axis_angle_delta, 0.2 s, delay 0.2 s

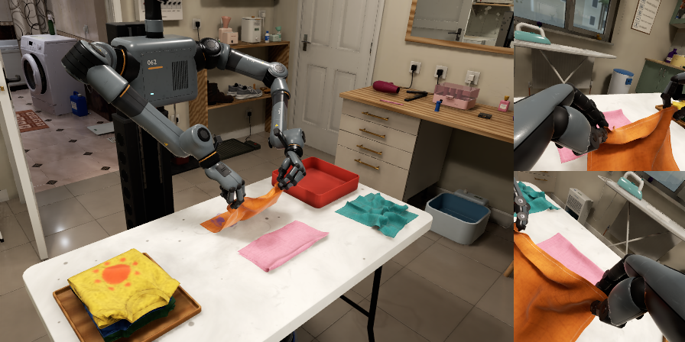R 624 -117 142, -5 13 -99, 98 20 -3, 0, tips 17 41 122, 24 57 124, 6 54 123, -14 43 56. L 632 89 137, -2 -78 -63, -98 14 -15, 0, tips 17 -44 121, 24 -57 125, 6 -53 123, -14 -43 56. Base. Camera 1385 -797 735, -63 65 -43, 70 71 4

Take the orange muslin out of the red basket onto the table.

right position: 2.2 -0.1 -1.2; rotation: 0.16 -0.99 -0.06 0.4; thumb: 0.2 1.5 -0.6; index: -0.1 -0.7 -0.3; middle: 0.0 -0.7 -0.3; ring: 0.0 0.0 0.0
left position: 2.2 0.0 -1.1; rotation: 0.64 -0.63 -0.43 1.3; thumb: 0.1 -1.0 -0.4; index: -0.1 1.0 -0.4; middle: 0.0 0.6 -0.3; ring: 0.0 0.0 0.0
base: 0.0 0.0 0.0
